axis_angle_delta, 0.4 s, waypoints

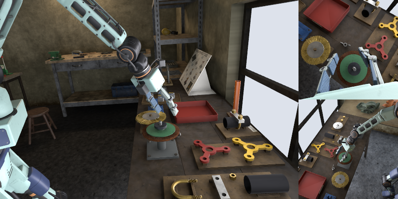R 623 -131 158, 47 10 -88, 43 -89 13, 72. Base. Camera 304 -790 471, 34 88 -34, 92 -38 -7

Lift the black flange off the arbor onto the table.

position: -4.1 -3.0 1.4; rotation: 0.34 -0.30 -0.89 28.4
base: 0.0 0.0 0.0
